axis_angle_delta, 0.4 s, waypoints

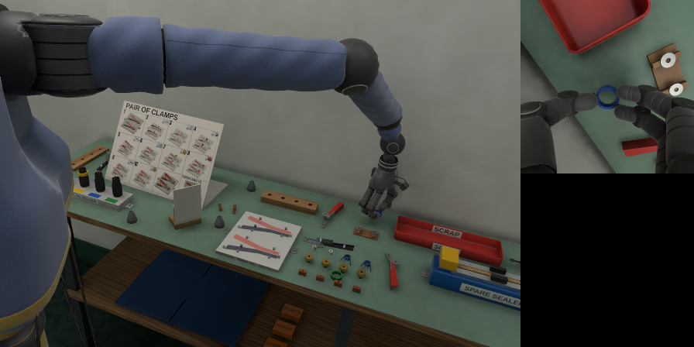R 413 -1078 31, 0 -1 -100, -49 87 -1, 23, tips 0 -24 158, 15 21 160, -15 21 160. Base. Camera -735 -443 863, 85 -16 -49, -16 -99 6

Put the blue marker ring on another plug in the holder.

position: 0.1 0.5 1.5; rotation: 0.63 0.76 -0.14 0.1; gripper: 0.8; thumb: 0.0 0.1 -0.1; index: 0.0 -0.3 -0.1; middle: 0.0 -0.1 -0.1
base: 0.0 0.0 0.0
